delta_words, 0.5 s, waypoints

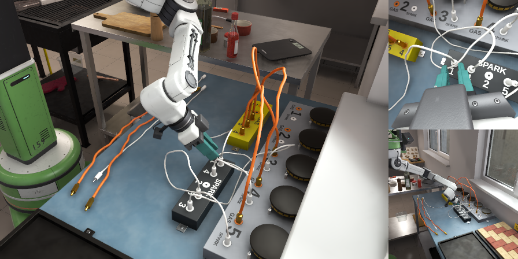R 54 636 725, 61 79 2, 2 1 -100, 22. Base. Camera 721, 0 61 79, 100 -1 0

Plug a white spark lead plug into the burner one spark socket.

R left 33 up 63 away 39 tipaway 12 cw 12 tipleft 7 B500500500
